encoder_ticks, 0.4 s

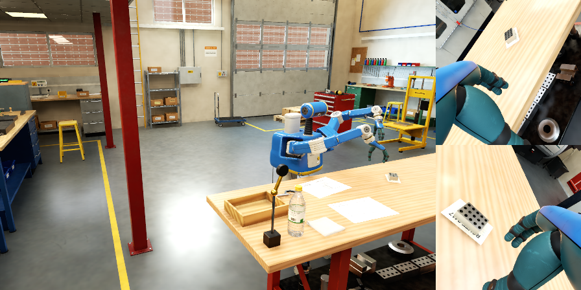R joints 100 48 -64 91 -94 74 -143, 597 9 147, 0 0 -100, 85 52 0, 66, tips 15 6 125, 21 87 125, 5 88 125. L joints 71 133 -61 96 145 -81 -51, 352 509 174, 0 0 -100, -77 64 0, 96, tips 15 12 123, 21 -106 124, 4 -106 125. Torso joints 447. Base. Camera 1472 -1964 798, -77 58 -28, 60 80 0
3190,2598,1315,3087,983,2894,420,66,15,6,125,21,87,125,5,88,125,2856,3557,1350,3142,3703,1124,1465,96,15,12,123,21,-106,124,4,-106,125,447,0,0,2048

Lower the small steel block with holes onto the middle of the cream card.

done
